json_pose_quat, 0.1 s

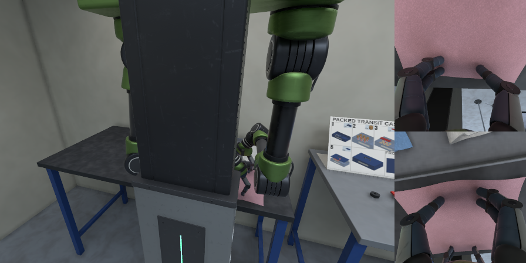R 419 -124 8, 0 -1 -100, -6 -100 1, 59, tips 0 -39 145, 12 38 147, -12 38 147. L 220 -103 7, 0 1 -100, -6 -100 -1, 59, tips 0 39 145, 12 -37 147, -12 -37 147. Base. Camera -477 -129 577, 89 26 -38, 28 -96 1
{"right": {"position": [0.419, -0.124, 0.008], "rotation": [0.007, 1.000, -0.029, 0.001], "gripper": 0.059, "thumb": [0.000, -0.039, 0.145], "index": [0.012, 0.038, 0.147], "middle": [-0.012, 0.038, 0.147]}, "left": {"position": [0.220, -0.103, 0.007], "rotation": [0.003, -1.000, 0.028, 0.002], "gripper": 0.059, "thumb": [0.000, 0.039, 0.145], "index": [0.012, -0.037, 0.147], "middle": [-0.012, -0.037, 0.147]}, "base": [0.000, 0.000, 0.000]}

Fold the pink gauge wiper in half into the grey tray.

{"right": {"gripper": 0.049, "thumb": [0.000, -0.034, 0.145], "index": [0.012, 0.033, 0.147], "middle": [-0.012, 0.033, 0.147]}, "left": {"gripper": 0.049, "thumb": [0.000, 0.034, 0.145], "index": [0.012, -0.032, 0.147], "middle": [-0.012, -0.032, 0.147]}}
